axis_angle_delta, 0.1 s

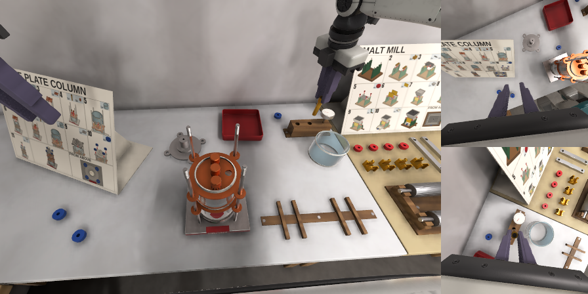R 615 -364 167, 4 -17 -98, -97 -25 0, 18. L 403 278 320, 14 -4 -99, -26 -97 0, 29. Base. Head -4 51. Camera 146 -6 523, 63 -4 -78, -7 -100 0

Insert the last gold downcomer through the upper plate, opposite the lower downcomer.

right position: -1.0 1.2 4.2; rotation: -0.05 -0.01 -1.00 0.5; gripper: 1.0
left position: 0.0 0.0 0.0
base: 0.0 0.0 0.0
